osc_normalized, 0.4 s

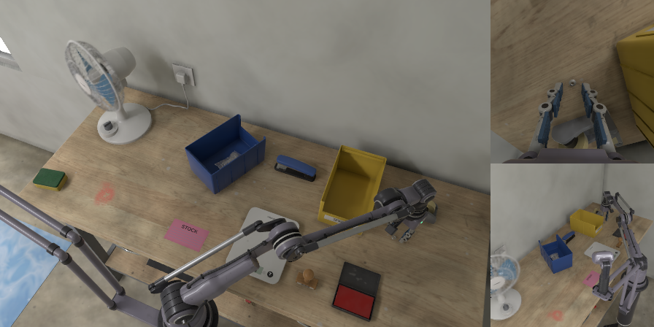R 473 -480 33, 0 0 -100, 47 88 0, 35. Camera -204 -298 1156, 53 26 -81, 39 -92 -3

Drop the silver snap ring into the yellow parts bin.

[-0.023, 0.020, -0.084, 0.000, 0.000, 0.000, 0.34]
